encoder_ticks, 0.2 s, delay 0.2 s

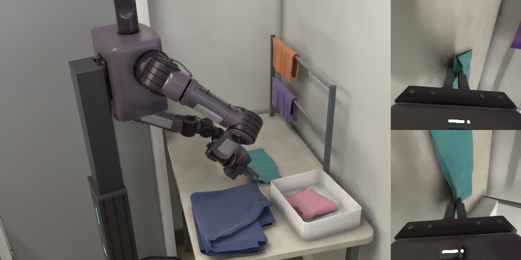R joints 53 31 -122 93 15 -73 25, 452 -134 35, 71 -19 -68, 65 -18 73, 5. L joints -6 9 -31 86 11 -30 -81, 506 58 34, 71 -19 -68, 65 -18 74, 10. Torso joints 880. Base. Camera -344 -1450 1081, 34 81 -47, 91 -42 -7
2653,2396,662,3107,2214,1221,2336,5,1974,2152,1694,3027,2168,1710,1129,10,880,0,0,2048

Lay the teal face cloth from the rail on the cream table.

2652,2397,663,3108,2213,1222,2336,28,1973,2153,1694,3029,2168,1709,1129,28,880,0,0,2048
